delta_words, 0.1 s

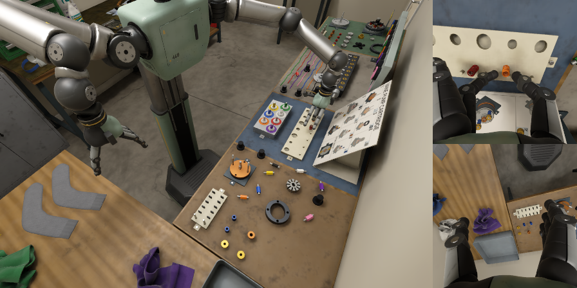R -322 522 384, 0 100 0, 68 0 73, 126, tips 0 -75 145, 23 74 147, 0 74 147, -23 74 147. L 475 857 842, -3 100 -3, 55 4 83, 23, tips 0 21 145, 23 -99 132, 0 -19 147, -23 -102 129. Base. Camera 1789, -5 78 62, 100 6 0

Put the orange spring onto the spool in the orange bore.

R right 0 L down 14 away 1 tipaway 0 close 6t500498500i500497497m500502500r500500499 B500500500
